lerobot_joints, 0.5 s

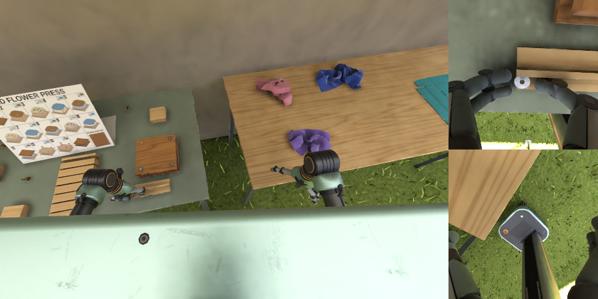R joints -21 14 121 13 -99 139, 300 -284 95, 0 -1 -100, -67 -74 1, 126, tips 0 -98 130, 12 96 133, -12 96 132. L joints -21 30 98 29 -76 103, 301 392 7, 0 0 -100, 15 -99 0, 30, tips 0 24 129, 12 -23 131, -12 -23 130. Torso joints 862. Base. Camera 114 -2 803, 45 -1 -89, -3 -100 0
{"right_j1.pos": -21.4, "right_j2.pos": 14.1, "right_j3.pos": 120.8, "right_j4.pos": 12.9, "right_j5.pos": -98.7, "right_j6.pos": 139.1, "right_grip.pos": 100, "right_thumb_x.pos": 0.0, "right_thumb_y.pos": -97.5, "right_thumb_z.pos": 129.7, "right_index_x.pos": 11.5, "right_index_y.pos": 96.0, "right_index_z.pos": 132.5, "right_middle_x.pos": -11.5, "right_middle_y.pos": 96.1, "right_middle_z.pos": 132.5, "left_j1.pos": -20.8, "left_j2.pos": 30.3, "left_j3.pos": 98.2, "left_j4.pos": 29.0, "left_j5.pos": -76.1, "left_j6.pos": 103.1, "left_grip.pos": 23, "left_thumb_x.pos": 0.0, "left_thumb_y.pos": 23.8, "left_thumb_z.pos": 129.3, "left_index_x.pos": 11.5, "left_index_y.pos": -22.8, "left_index_z.pos": 130.8, "left_middle_x.pos": -11.5, "left_middle_y.pos": -22.8, "left_middle_z.pos": 130.5, "t1.pos": 862.1, "forward.pos": 0.0, "left.pos": 0.0, "turn_left.pos": 0.0}

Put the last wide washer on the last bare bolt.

{"right_j1.pos": -21.3, "right_j2.pos": 14.1, "right_j3.pos": 120.8, "right_j4.pos": 12.9, "right_j5.pos": -98.7, "right_j6.pos": 139.1, "right_grip.pos": 100, "right_thumb_x.pos": 0.0, "right_thumb_y.pos": -97.5, "right_thumb_z.pos": 129.8, "right_index_x.pos": 11.5, "right_index_y.pos": 97.1, "right_index_z.pos": 131.7, "right_middle_x.pos": -11.5, "right_middle_y.pos": 97.2, "right_middle_z.pos": 131.7, "left_j1.pos": -20.8, "left_j2.pos": 30.2, "left_j3.pos": 98.1, "left_j4.pos": 28.9, "left_j5.pos": -76.1, "left_j6.pos": 103.1, "left_grip.pos": 11, "left_thumb_x.pos": 0.0, "left_thumb_y.pos": 18.0, "left_thumb_z.pos": 129.3, "left_index_x.pos": 11.5, "left_index_y.pos": -13.2, "left_index_z.pos": 130.8, "left_middle_x.pos": -11.5, "left_middle_y.pos": -13.2, "left_middle_z.pos": 130.5, "t1.pos": 862.0, "forward.pos": 0.1, "left.pos": 0.0, "turn_left.pos": 0.0}
